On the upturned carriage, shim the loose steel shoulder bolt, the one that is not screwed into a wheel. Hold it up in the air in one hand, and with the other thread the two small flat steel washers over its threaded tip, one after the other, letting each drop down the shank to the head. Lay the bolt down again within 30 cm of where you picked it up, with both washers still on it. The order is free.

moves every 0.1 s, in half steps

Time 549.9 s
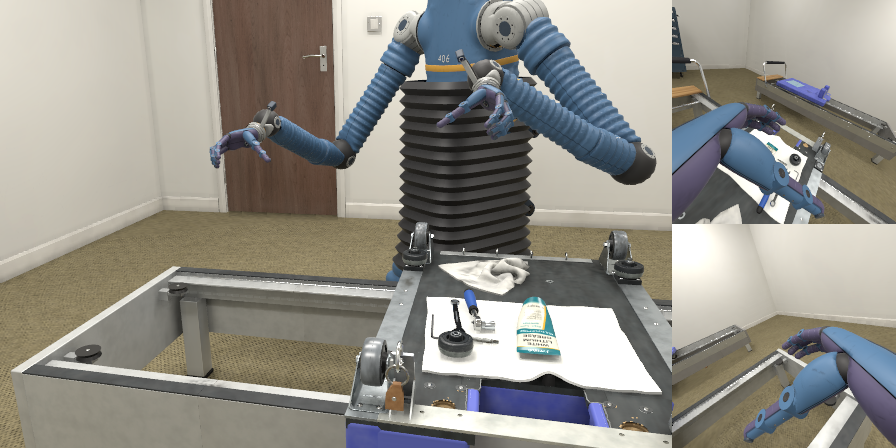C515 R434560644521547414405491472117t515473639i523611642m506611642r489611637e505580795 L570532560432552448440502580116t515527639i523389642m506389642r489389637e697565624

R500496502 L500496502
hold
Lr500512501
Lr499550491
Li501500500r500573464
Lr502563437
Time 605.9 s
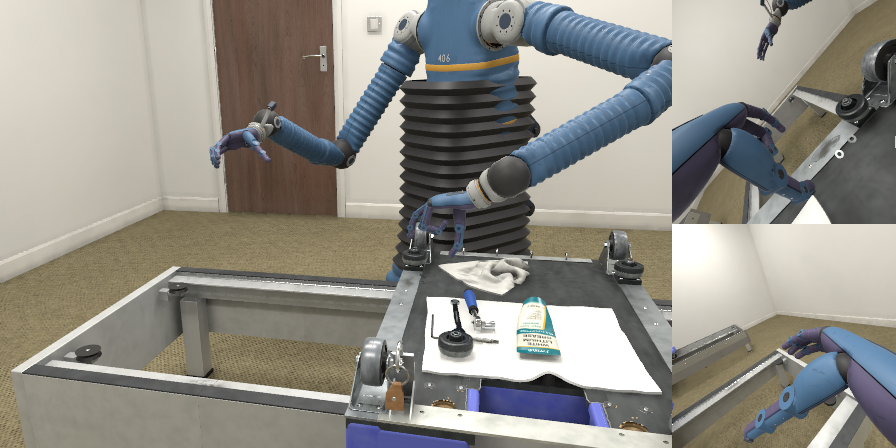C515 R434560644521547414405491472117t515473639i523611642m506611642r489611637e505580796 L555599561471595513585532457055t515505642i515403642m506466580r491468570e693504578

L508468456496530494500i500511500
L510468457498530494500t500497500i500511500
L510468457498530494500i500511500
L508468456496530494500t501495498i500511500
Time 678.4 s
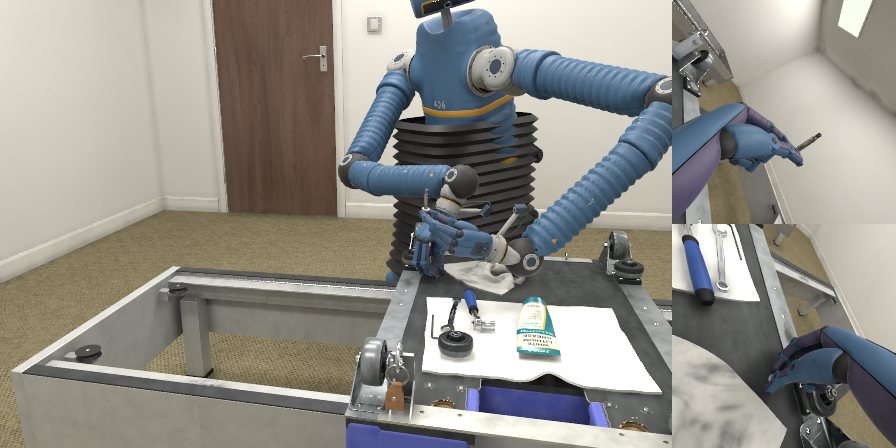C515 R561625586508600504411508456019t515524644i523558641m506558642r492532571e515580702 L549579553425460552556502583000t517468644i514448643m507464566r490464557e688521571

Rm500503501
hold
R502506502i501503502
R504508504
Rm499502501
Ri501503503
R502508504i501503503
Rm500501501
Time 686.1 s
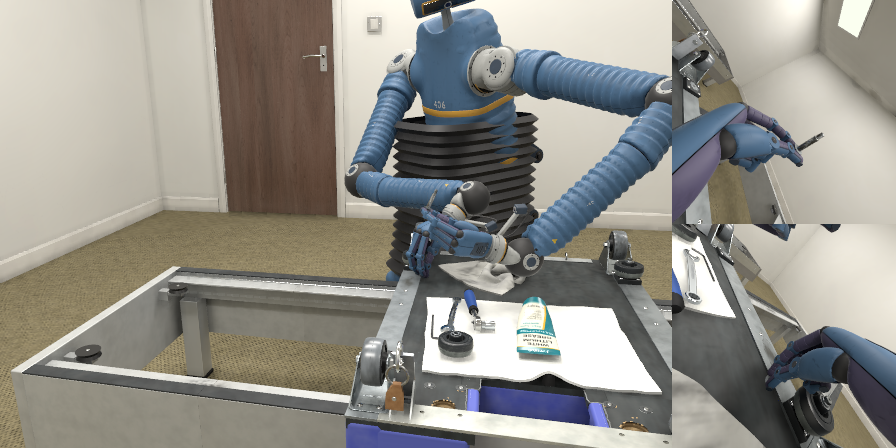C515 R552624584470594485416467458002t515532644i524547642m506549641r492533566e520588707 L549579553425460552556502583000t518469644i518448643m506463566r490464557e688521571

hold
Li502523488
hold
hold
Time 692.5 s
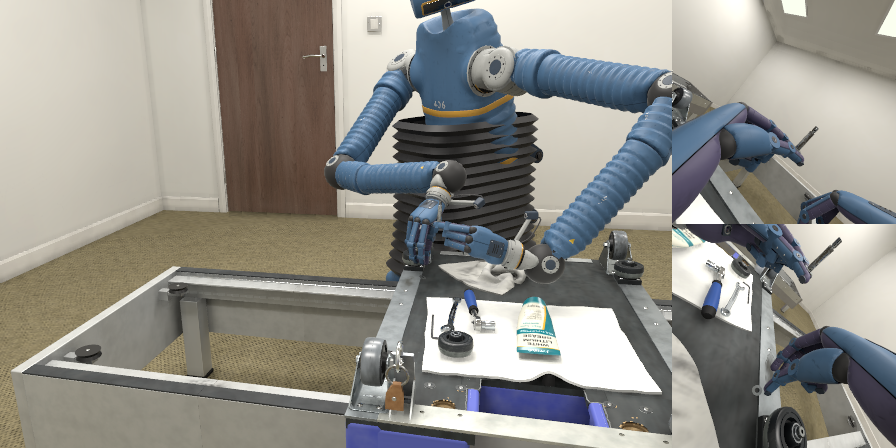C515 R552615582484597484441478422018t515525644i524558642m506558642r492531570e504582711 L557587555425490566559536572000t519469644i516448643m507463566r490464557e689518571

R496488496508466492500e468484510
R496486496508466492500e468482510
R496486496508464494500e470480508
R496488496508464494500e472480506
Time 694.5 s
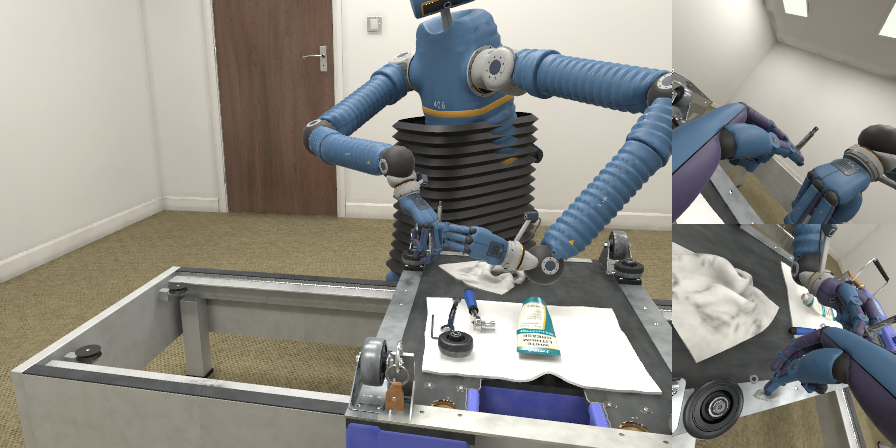C515 R550613581492599511561514422018t515525644i524558642m506558642r492531570e487552704 L557587554425490566559535573000t519469644i516448643m507463566r490464557e689518571

R500500500508464504500
R502500500506464506500
R502502502504466506500e528488472
R504502502504466508500
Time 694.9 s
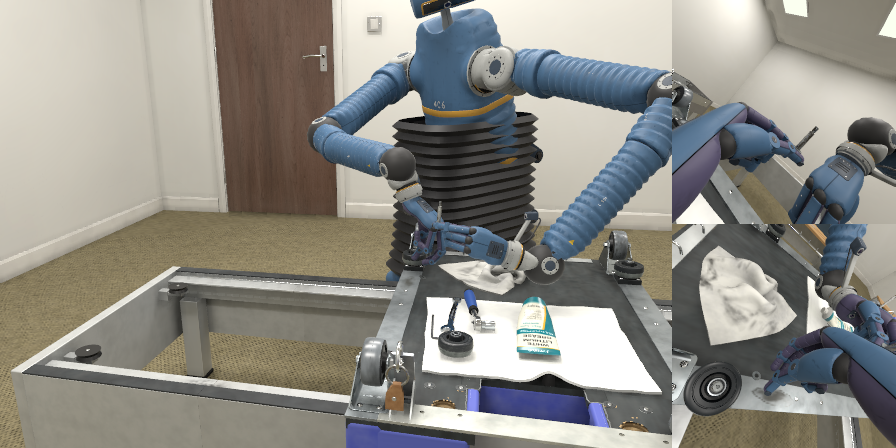C515 R550614581485598512579520442018t515525644i524558642m506558642r492531570e492550699 L557587554425490566559535573000t519469644i516448643m507463566r490464557e689518571

R502504504504466508500
R502504504504466508500
R502504502502468508500
R502502502502472508500
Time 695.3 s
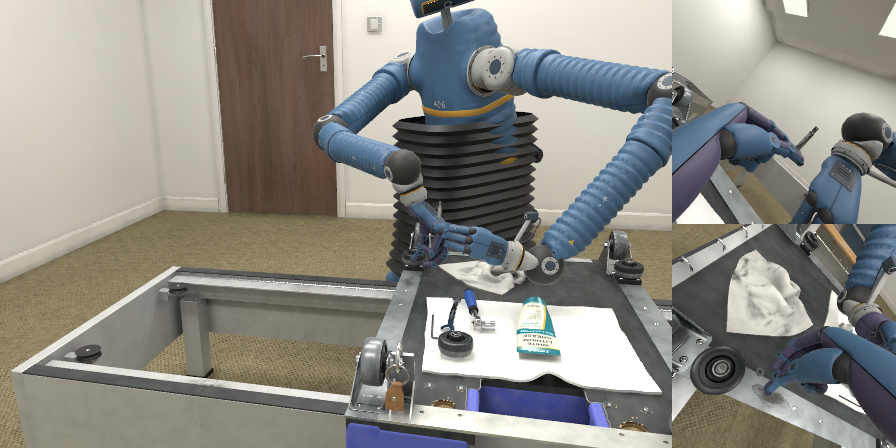C515 R550615581476597510590526464018t515525644i524558642m506558642r492531570e496548695 L557587554425490566559535573000t519469644i516448643m507463566r490464557e689518571

R504500502502478506500 Lt499477498
R502498502502482504500
R500500504502488504500
R500498502500492502500
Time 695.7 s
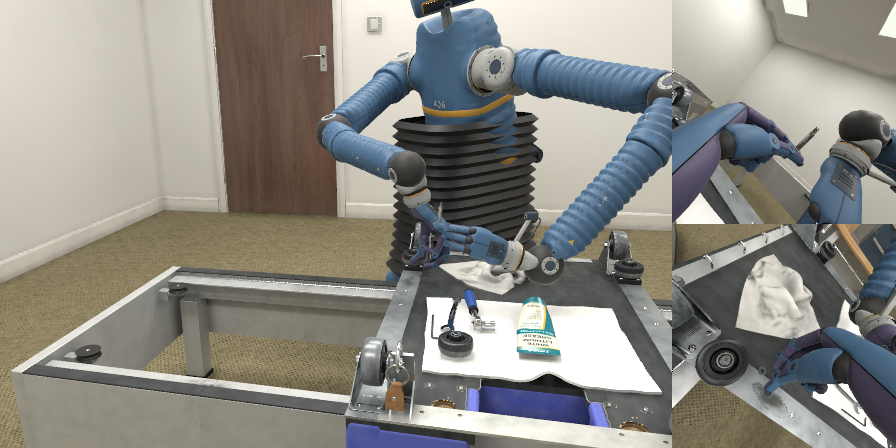C515 R550616581472596509592529475018t515525644i524558642m506558642r492531570e499547693 L557587554425490566559535573000t517469645i516448643m507463566r490464557e689518571

hold
hold
hold
R504502506 L500496502502500498500
R507510510 L500496502504500498500
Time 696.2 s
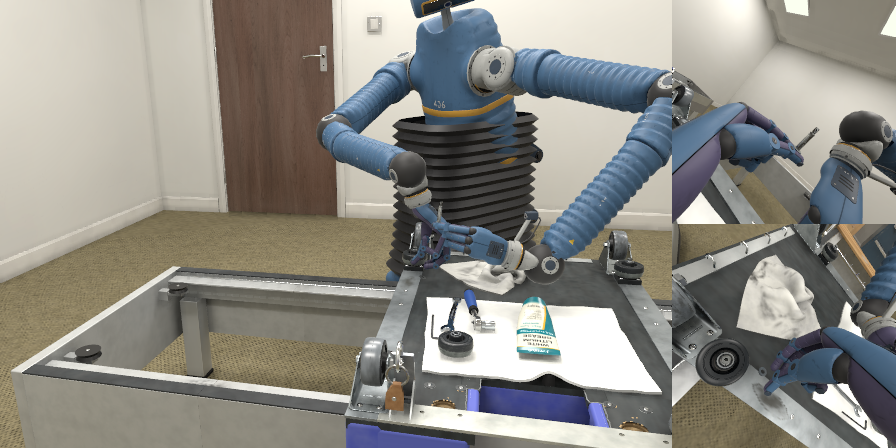C515 R551617581472596508593529476018t515525644i524558642m506558642r492531570e499547693 L557587554425490566559534573000t517469645i516448643m507463566r490464557e689518571

R507516514 L502494502504500496500
R507518514e508510498 L502494502506500494500
R507518510 L500494502506500494500
R504516506 L500496504506500496500
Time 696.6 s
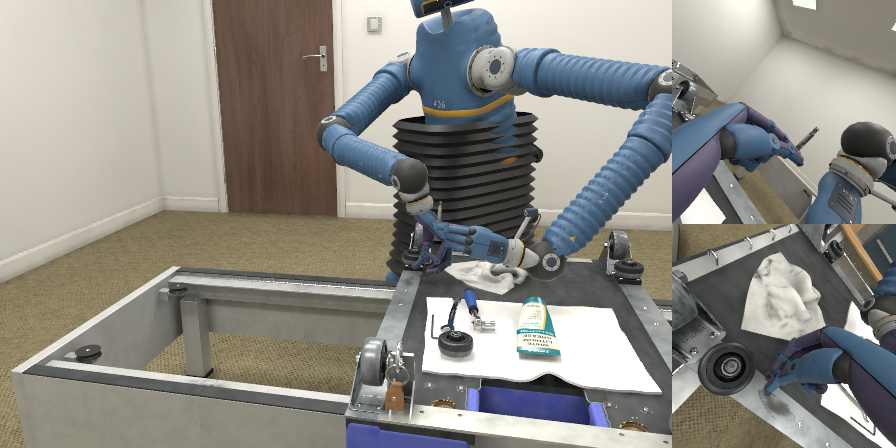C515 R552621583472596508593529476018t515525644i524558642m506558642r492531570e499549694 L557587555425490565561529574000t517469645i516448643m507463566r490464557e690516571

R502514504 L500496502506498496500
R500508502 L500496502506498496500
R500504502 L502494502504500496500
R500504502
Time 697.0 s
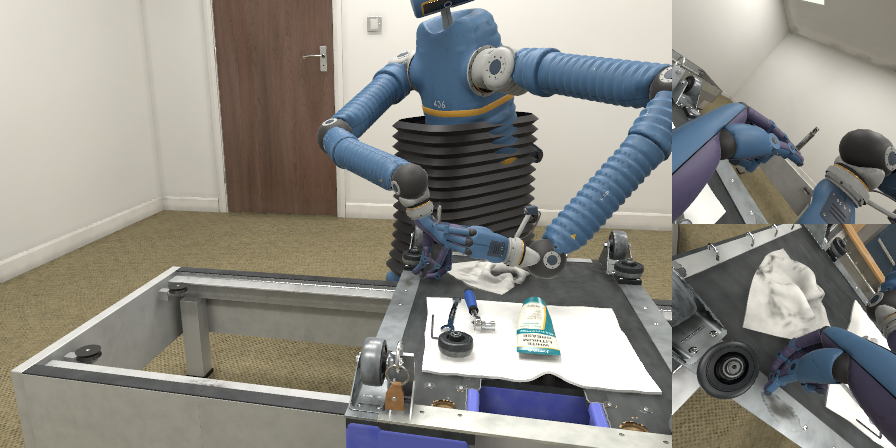C515 R552624583472596508593529476018t515525644i524558642m506558642r492531570e499551694 L557587555424490564561524576000t517469645i516448643m507463566r490464557e690515571

R500504502
R500504502
R500504502
hold
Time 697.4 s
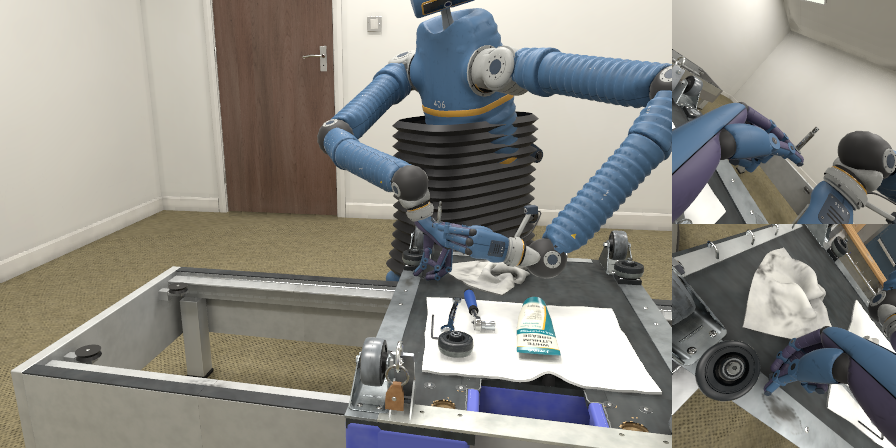C515 R552625583472596508593529476016t515525644i523556641m506556641r492531570e500552694 L557587555424490564561524575000t517469645i516448643m507463566r490464557e690514571

R498504502i500502501 Lt502477497
R496504502
R494502502i501503502
Ri501504502m500503502
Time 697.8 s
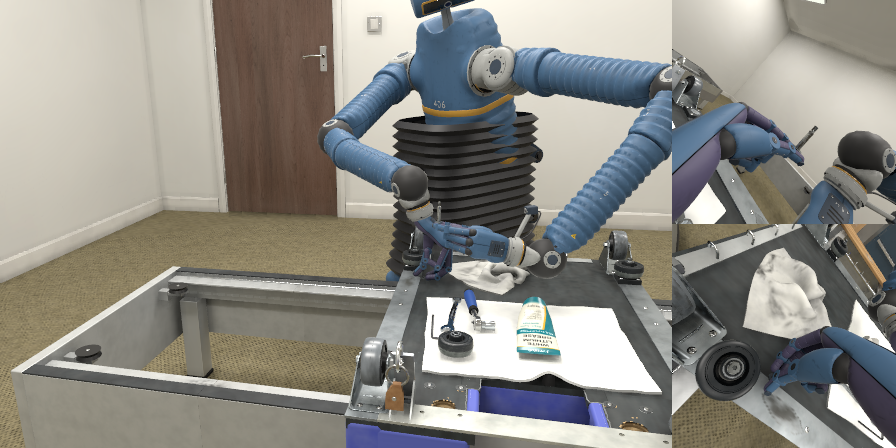C515 R552625583473596508593528476017t515525644i523556641m506557641r492531570e500552694 L557587555424490564561524575000t519469645i516448643m507463566r490464557e690515571

R494504502i501504502
hold
Ri501504502
Ri501505502
Rt500502500i500501502m500500501
R494504504t500505500i500497501m500496501
R492504504i500496501
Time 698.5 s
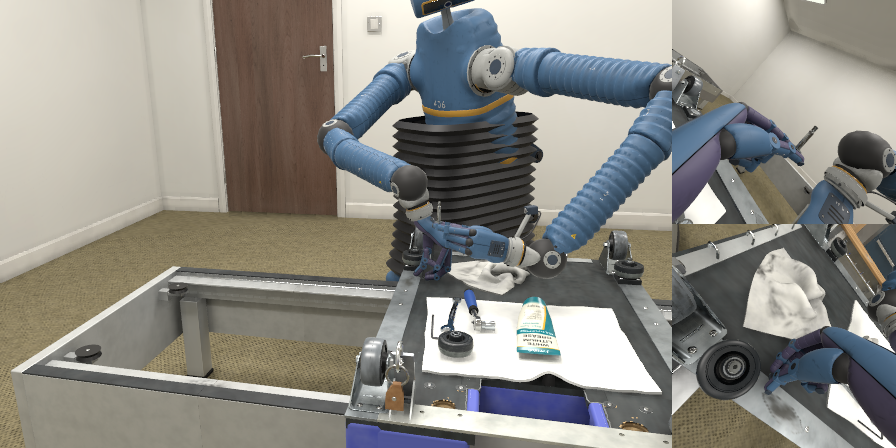C515 R552625583473596508593528476012t515528644i523553642m506554642r492531570e500552694 L557587555424490564561524575000t519469645i516448643m507463566r490464557e690515571

Rt500505499i500496500m500495500 Lt500477497
Rt500499500i500496500m500501500
Rt500499500i500495500
Rm500501500
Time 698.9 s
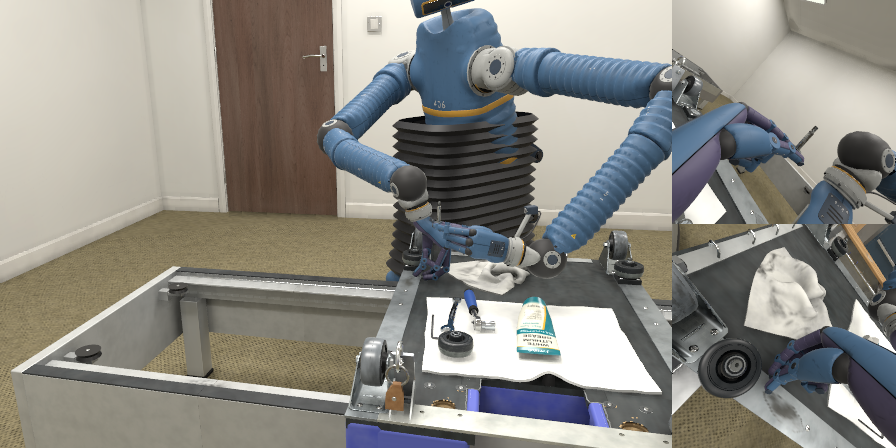C515 R552625583473596508593529476009t515527644i524549642m506554642r492531570e499552694 L557587555424490564561524575000t519469644i516448643m507463566r490464557e690515571

Rt500502500i500500499m500499500
Rt500504500i500500499r500500499
R496500502r500501497
hold
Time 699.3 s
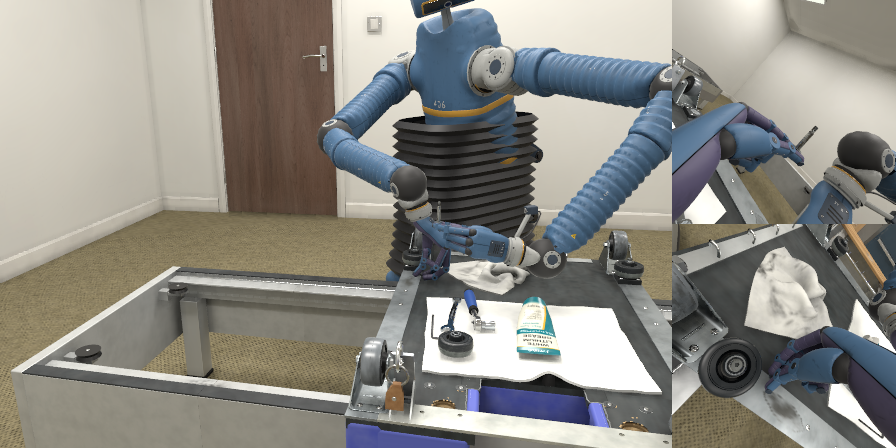C515 R551625583472596508593529476009t515528644i524550642m506553642r492532568e499552694 L557587555424490564561524575000t519469644i516448643m507463566r490464557e690515571

R498500502r500501497
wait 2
R500498502
hold
R500496502
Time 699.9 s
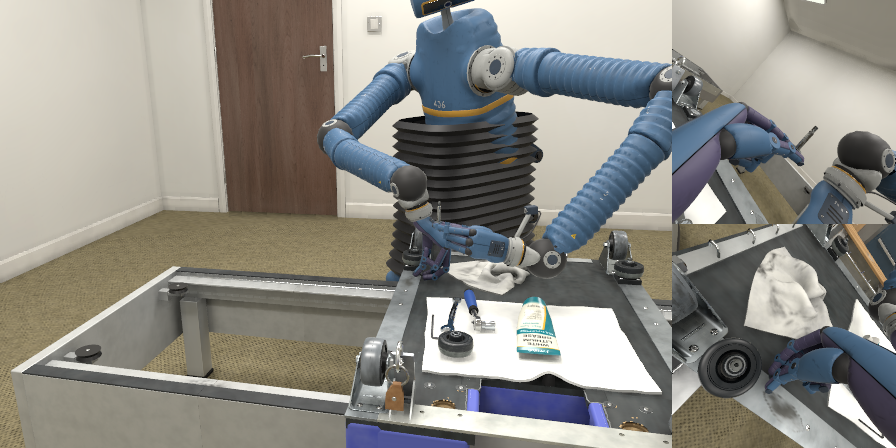C515 R551625583472596508593529476009t515528644i524550642m506553642r492533566e499552694 L557587555424490564561524575000t519469644i516448643m507463566r490464557e690515571

R500494502
R500492502
R500490502
R502488502
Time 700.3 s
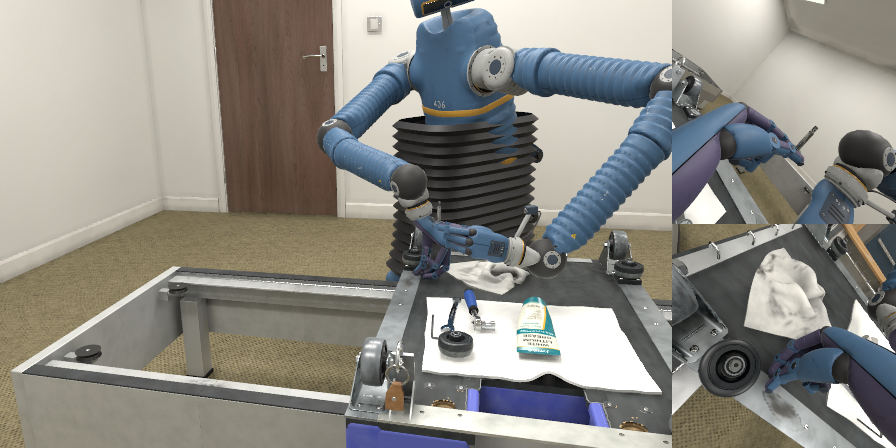C515 R551624583472596508593529476009t515528644i524550642m506554642r492533566e499551694 L557587555424490564561524575000t519469644i516448643m507463566r490464557e690514571

R504486502
R504482498 L500496502
R506478496
R508474494
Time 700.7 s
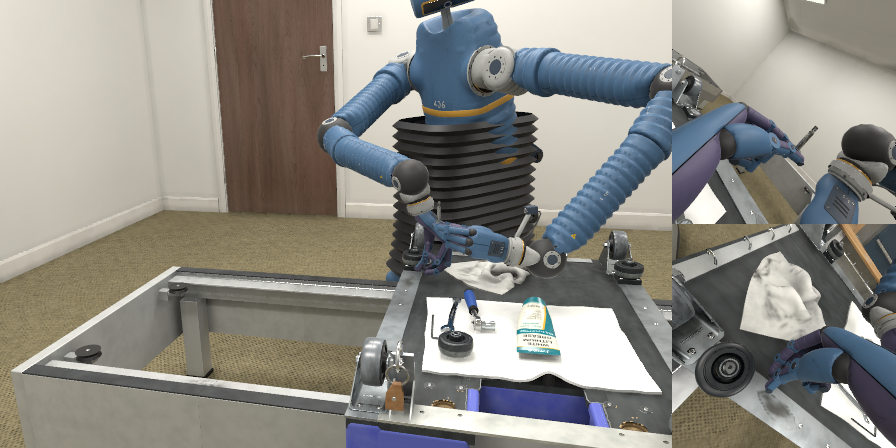C515 R552621582472596508593529476009t515528644i524550642m506554642r492533566e499550693 L557587555424490564561524575000t519469644i516448643m507463566r490464557e690514571

R510470491 Lt499477497
R510468491e515484481
R510470491
R504480496
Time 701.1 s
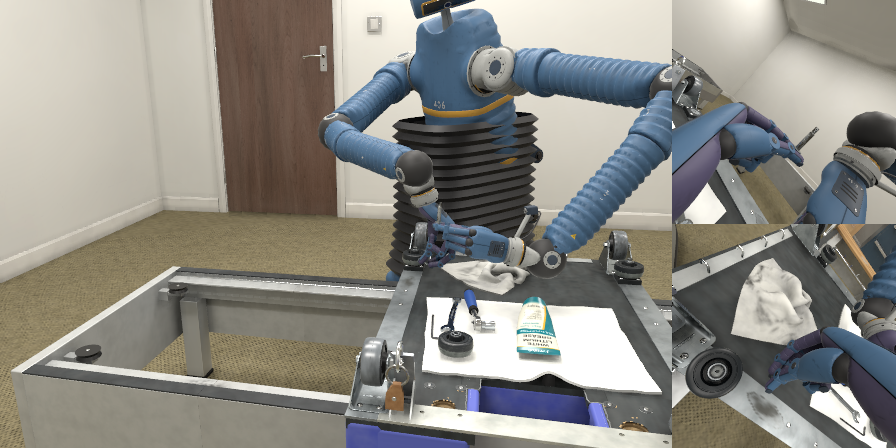C515 R554615580472596508593529476009t515528644i524550642m506554642r492533566e500547691 L557587555424490564561524575000t517469644i516448643m507463566r490464557e690515571

hold
hold
hold
R500480502500506498500
R500460504498512494500
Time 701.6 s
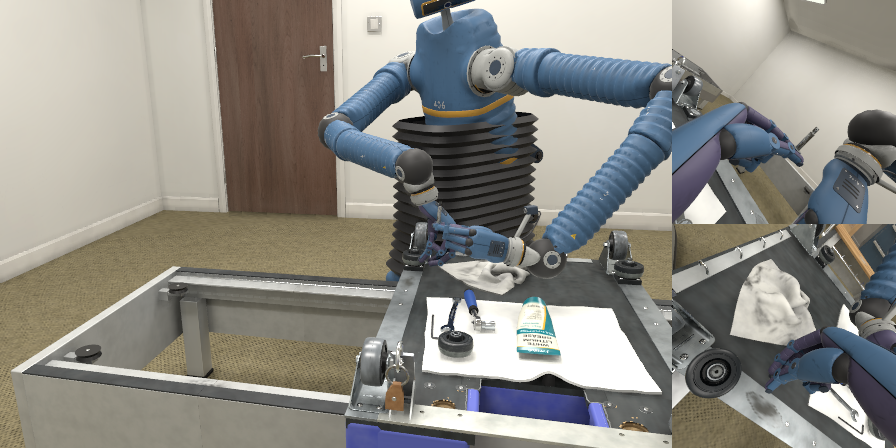C515 R554614580473596509592528475009t515528644i524550642m506554642r492533566e500546691 L557587555424490564561524575000t517469644i516448643m507463566r490464557e690515571

R498442506495518490500
R500432508495524486500e473492516
R500420508495528484500e469488518
R498414508493532484500e461472518
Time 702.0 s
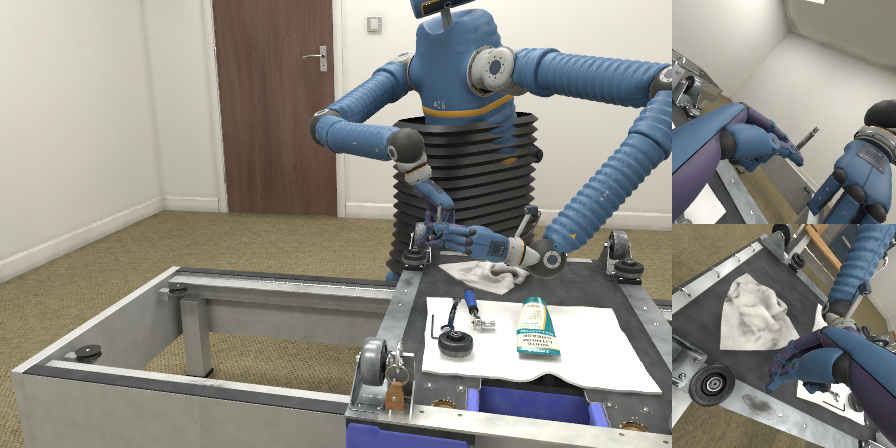C515 R555600581483598509589519458009t515528644i524550642m506554642r492533566e492543696 L557587555424490564561524575000t517469644i516448643m507463566r490464557e690514571

R498422506491532484500e457458518
R500434504491532486500e463468518
R500448500489534489500e473488520
R500454498487534489500e477494519
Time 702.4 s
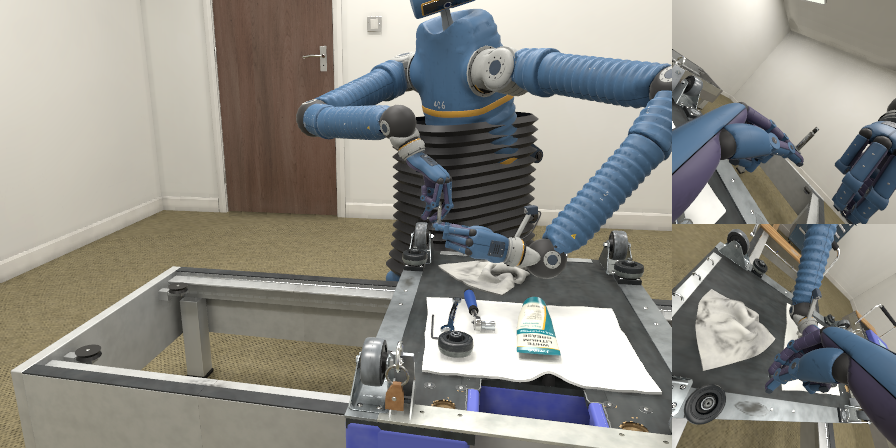C515 R555586581495600505577507436009t515528644i524550642m506554642r492533566e483536701 L557587555424490564561524575000t517469644i516448643m507463566r490464557e690515571

R498450498487532489500e473474518
R500452498489532489500e471458514
R500454498489534489500e477466511 Lt502477498
R500454498487534491500e483482513
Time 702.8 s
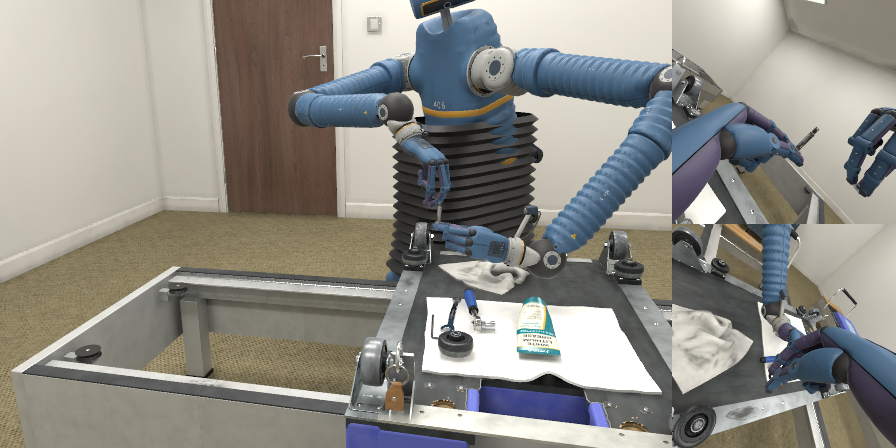C515 R555577580503600496559495419009t515529644i524550642m506554642r492533566e476528705 L557587555424490564561524575000t518469644i516448643m507463566r490464557e690515571

R500452500487532491500e487492513
R502454498487532491500e491496511
R500464494487534491500e496502504
R501470488488534493500
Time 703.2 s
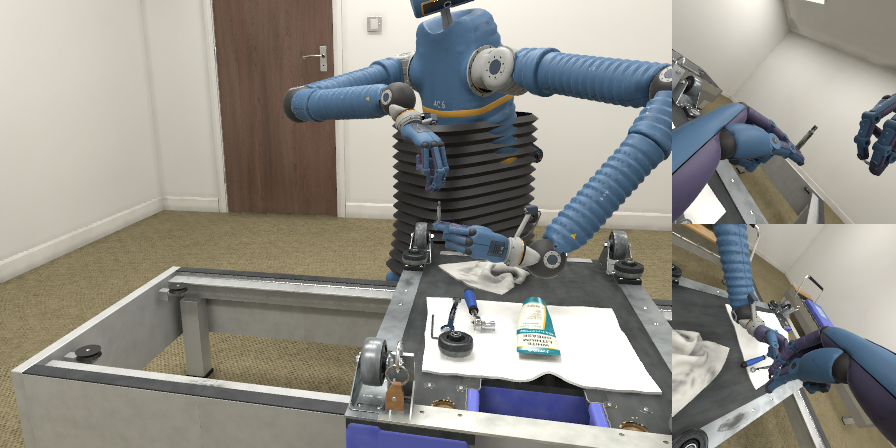C515 R555568578507599486536484408009t515529644i524550642m506554642r492533566e472526709 L557587555424490564561524575000t519468645i516448643m507464566r490464557e690515571

R503480482488534493500
R505486476488534495500
R505490474488534495500e525528483 Lt499478497
R505490474488534495500e523510479
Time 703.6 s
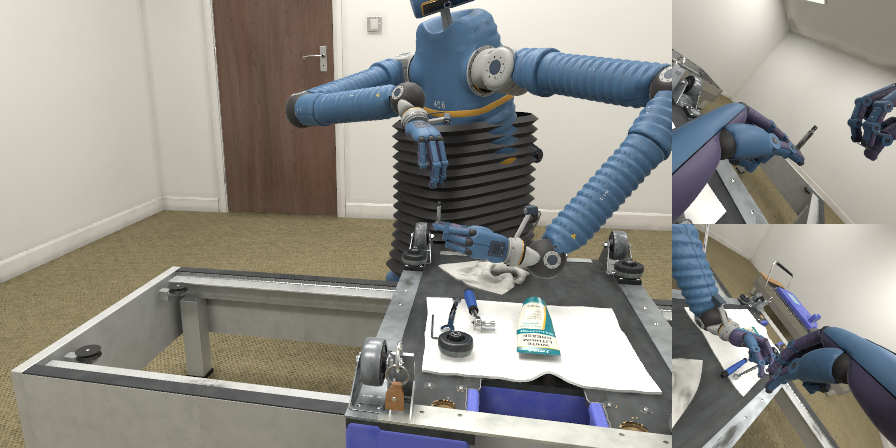C515 R556565572507597475511474404009t515529644i524550642m506554642r492533566e475531707 L557587555424490564561524575000t519468645i516448643m507464566r490464557e690515571

R503490474488534497500e521496477
R502492472486534497500e529508474
R502494470488530497500e535522474
R500500468490526499500e539528474
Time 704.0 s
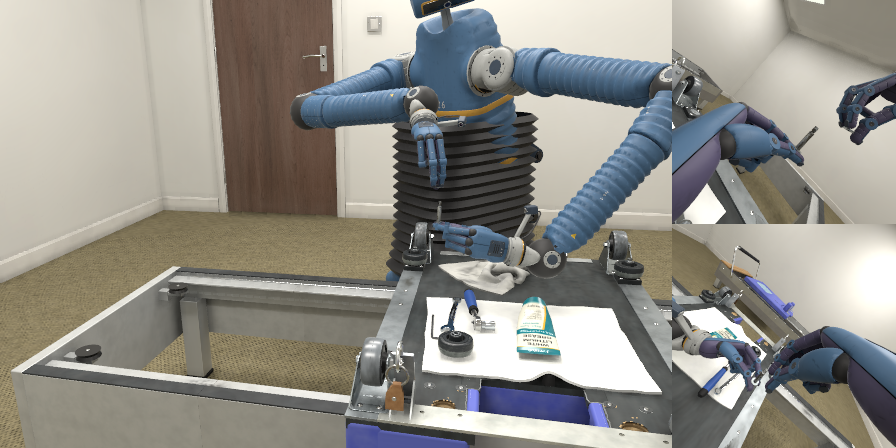C515 R556564565503594465486466407009t515529644i524550642m506554642r492533566e480532703 L557587555424490564561524575000t518469645i516448643m507464566r490464557e690514571

R498508464490522503500e540524472
R494510464492518504500
R497512476494510504500
R497514490
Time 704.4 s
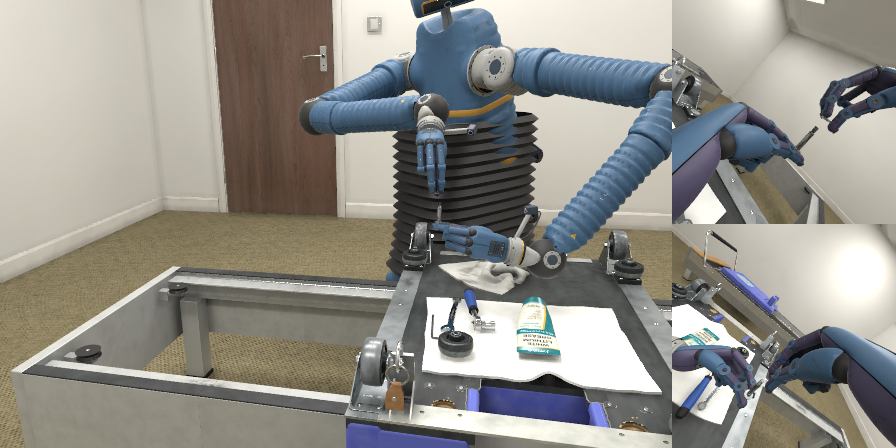C515 R554566558497592460475461411009t515529644i524550642m506554642r492533566e486535698 L557587554424490564561524575000t518469645i516448643m507464566r490464557e690515571

R500508500
hold
hold
R502496502500502500500
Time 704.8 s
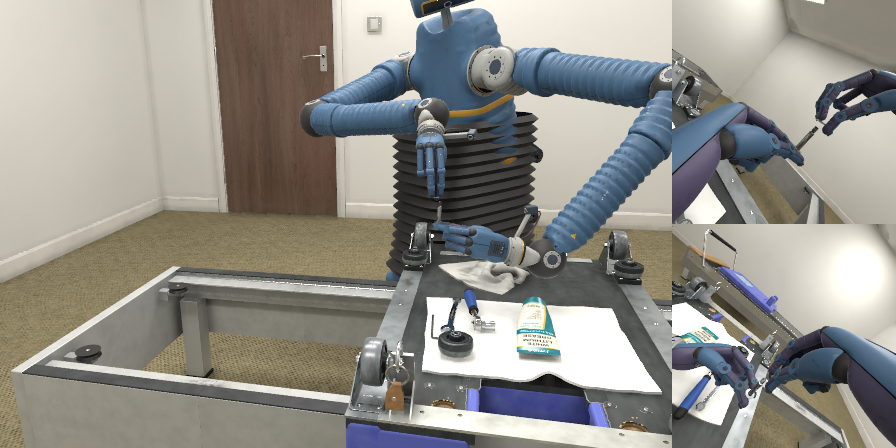C515 R554568557496592460475460412009t515529644i524550642m506554642r492533566e486537698 L557587555424490564561524575000t518469645i516448643m507464566r490464557e690514571

hold
hold
R504496502
R510498503
